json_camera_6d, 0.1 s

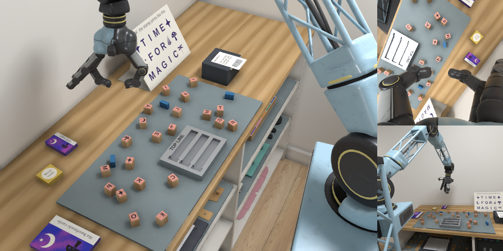R -199 -111 1222, -3 87 50, -100 -4 0, 35, tips 0 -30 158, 30 124 158, 0 28 160, -30 124 158. Base. Camera 996, 0 -74 -67
{"arm": {"position": [-0.199, -0.111, 1.222], "rotation": [-0.019, 0.497, -0.868, -0.999, -0.039, 0.000], "gripper": 0.035, "thumb": [0.000, -0.030, 0.158], "index": [0.030, 0.124, 0.158], "middle": [0.000, 0.028, 0.160], "ring": [-0.030, 0.124, 0.158]}, "base": [0.000, 0.000, 0.000]}

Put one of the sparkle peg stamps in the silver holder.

{"arm": {"position": [-0.194, -0.064, 1.239], "rotation": [-0.391, 0.484, -0.783, -0.913, -0.312, 0.263], "gripper": 0.035, "thumb": [0.000, -0.031, 0.158], "index": [0.030, 0.126, 0.157], "middle": [0.000, 0.027, 0.160], "ring": [-0.030, 0.126, 0.157]}, "base": [0.000, 0.000, 0.000]}
